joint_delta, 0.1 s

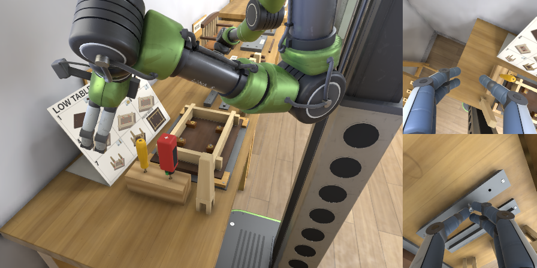R joints 52 14 53 33 -83 59, 368 -515 806, -4 -7 -100, -50 -86 8, 0, tips 0 -7 146, 12 11 148, -12 6 146. L joints 41 -19 139 47 -111 81, 351 332 1121, 34 14 -93, 31 -95 -2, 33, tips 0 26 145, 12 -25 146, -12 -25 146. Torso joints 816. Base. Camera 56 622 1413, 26 -75 -61, -95 -33 0

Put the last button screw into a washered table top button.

R499499503500498502500t500504499i500494498m500500500 L499500500500500500499t500499500i500501500m500501500 B500500500
